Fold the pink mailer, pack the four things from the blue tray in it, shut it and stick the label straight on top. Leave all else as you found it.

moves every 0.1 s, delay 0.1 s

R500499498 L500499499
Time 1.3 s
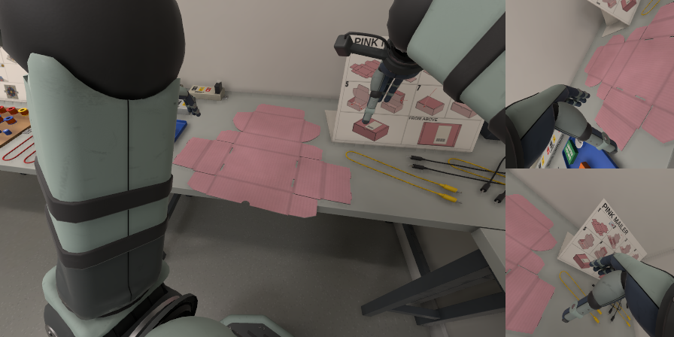C548 R560557341499600500552500585081t513490603i518589604m503590605r489590602e547518249 L458575354501600500449500414081t513510603i518411604m503411605r489410602e478511284 E531547

R500498498 L500498499
R500494499e500496502 L501494498e500495501
R501489499e501489502 L501488498e501489501
R501484498e501484501 L500483498e501484501
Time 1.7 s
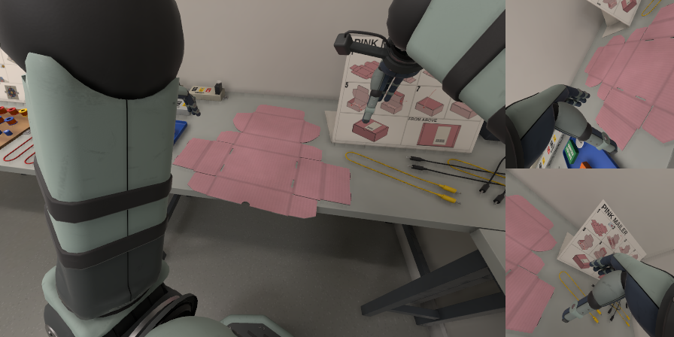C548 R559556341499600500552501585081t513490603i518589604m503590605r489590602e547519248 L458575354501600500449500414081t513510603i518411604m503411605r489410602e478512284 E531547

R501479498e500482501 L500479499e500481501
R500474498e499481502 L500474499e499479500
R500474499e498481502 L500474499e499479499
R500478499e499481502 L500478498e500480500
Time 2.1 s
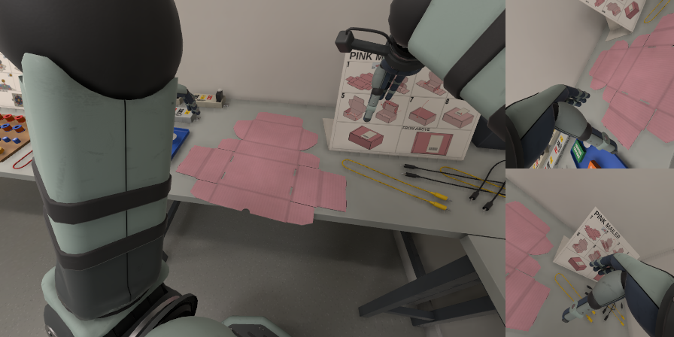C548 R559555341499600500552500585081t513490603i518589604m503590605r489590602e547519249 L458573354500600500449500414081t513510603i518411604m503411605r489410602e478512284 E531547

R500478498e500480502 L501478498e500479501
R500479498e501480502 L501478499e500480501
R501479498e500481501 L501478499e500480501
R501480498e500481501 L500480498e500481501
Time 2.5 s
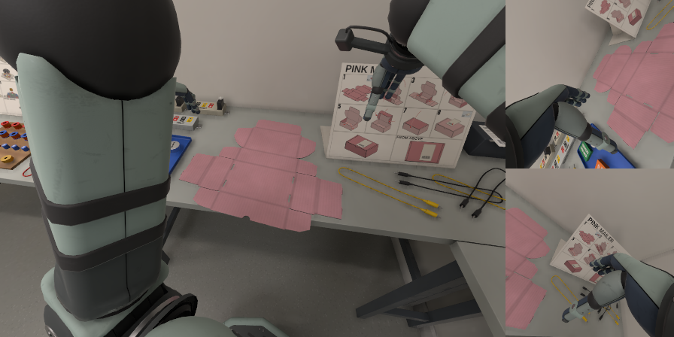C548 R559555341499600500552501585081t513490603i518589604m503590605r489590602e547519249 L458573354501600500449500414081t513510603i518411604m503411605r489410602e478512283 E531547

R500481498e501482502 L500481498e501481502
R500479499e501481502 L500479499e500480502
R501479499e500480501 L500478499e500479501
R501479498e500480501 L500478498e500480501
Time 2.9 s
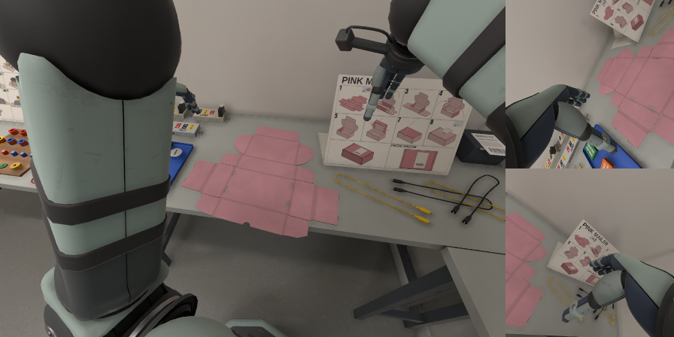C548 R560555341499600500552500585081t513490603i518589604m503590605r489590602e547519249 L458573354501600500449500414081t513510603i518411604m503411605r489410602e478512283 E531547

R500479498e500481502 L501479498e500480501
R500479498e500481502 L501480498e501480501
R500479498e500481502 L500479498e500480501
R500479498e500481501 L500479499e500480502
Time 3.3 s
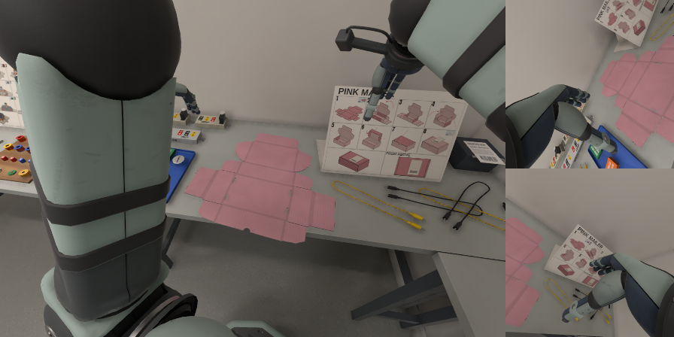C548 R559555341499600500552501585081t513490603i518589604m503590605r489590602e547519249 L458573354501600500449500414081t513510603i518411604m503411605r489410602e478512283 E531547

R500479498e500480501 L500478499e500480502
R501479498e500480502 L501479498e501480502
R501481498e501481502 L501481498e501481502
R501484498e502481501 L500483499e501481503
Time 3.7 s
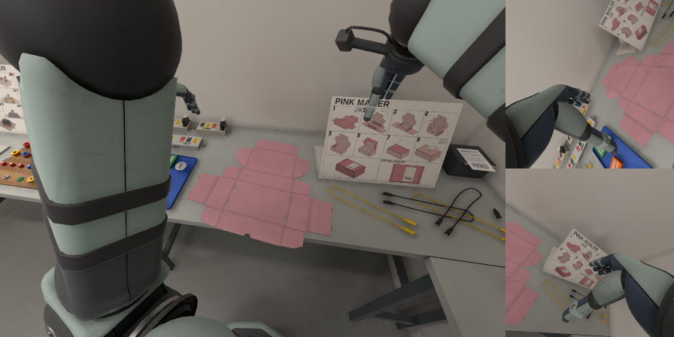C548 R560555341500600500552500585081t513490603i518589604m503590605r489590602e547519248 L458573354501600500449500414081t513510603i518411604m503411605r489410602e478512283 E531547

R500489498e502485501 L500489499e501485503
R500494499e501493502 L500494498e501493502
hold
hold
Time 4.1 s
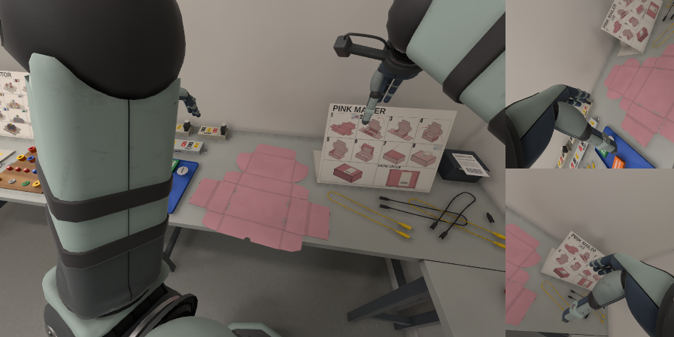C548 R559557341499600500552501585081t513490603i518589604m503590605r489590602e547518248 L458575354501600500449500414081t513510603i518411604m503411605r489410602e478511284 E531547

hold
hold
B499500502
B496501511
B490502526
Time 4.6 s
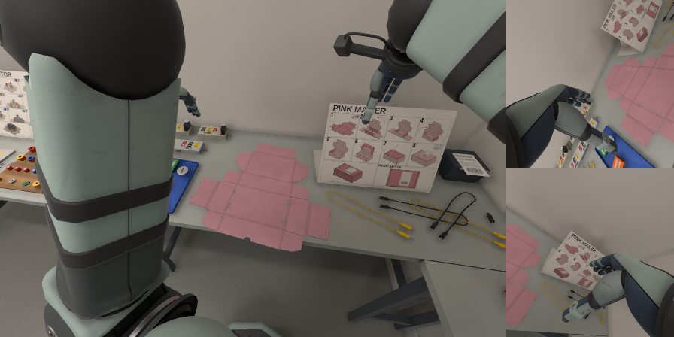C548 R559557341499600500552501585081t513490603i518589604m503590605r489590602e547518248 L458575353501600500449500414081t513510603i518411604m503411605r489410602e478511284 E531547

L498499498 B484503542
B479504555
B475504563
R499499497 B474504567
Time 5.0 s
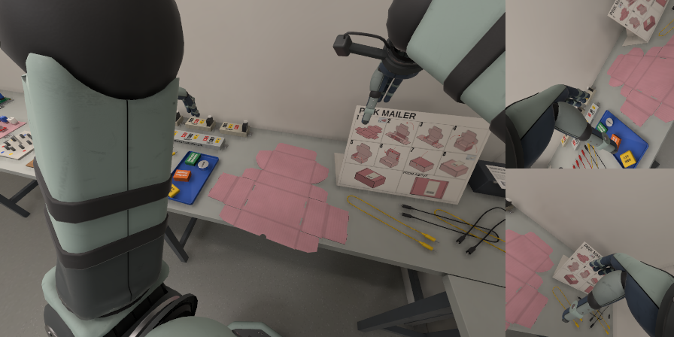C548 R559557341499600500552501585081t513490603i518589604m503590605r489590602e546517247 L457575353500600500449500414081t513510603i518411604m503411605r489410602e477511283 E531547

B475504566
L504499499 B477504562
B479503553
B484502540
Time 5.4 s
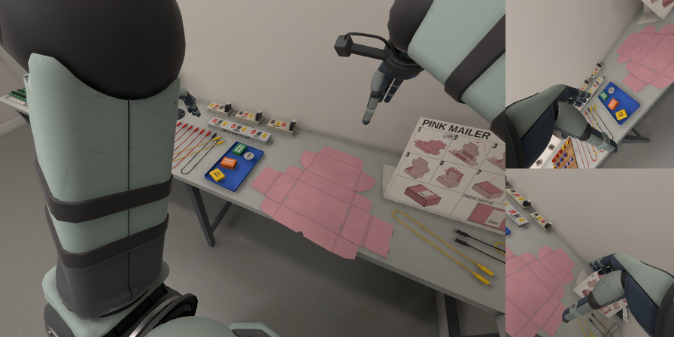C548 R560557341500600500552500585081t513490603i518589604m503590605r489590602e548518248 L458575354501600500449500414081t513510603i518411604m503411605r489410602e479511284 E531547

B491502525
hold
hold
hold
